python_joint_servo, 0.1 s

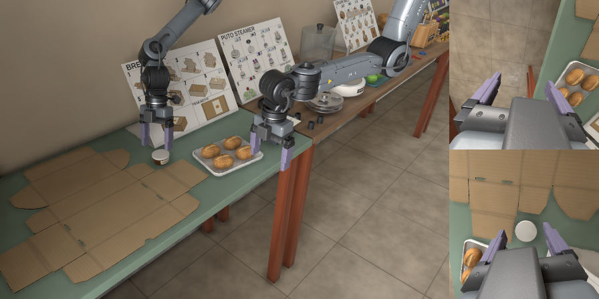R joints 36 23 -44 45 -47 -30 54, 574 -244 875, 22 17 -96, 33 -94 -9, 78. L joints 6 -2 -18 85 -1 -92 19, 451 111 941, 0 0 -100, 0 -100 0, 94. Torso joints 661. Camera 1133 603 1520, -59 -58 -56, -70 71 1
right.servo_j([0.636, 0.394, -0.766, 0.786, -0.824, -0.523, 0.940])
right.gripper.move(0.078)
left.servo_j([0.109, -0.036, -0.314, 1.484, -0.014, -1.598, 0.330])
left.gripper.move(0.094)
torso.move(0.661)

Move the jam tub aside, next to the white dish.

right.servo_j([0.631, 0.357, -0.787, 0.696, -0.758, -0.477, 0.883])
left.servo_j([0.111, -0.036, -0.313, 1.482, -0.015, -1.598, 0.330])
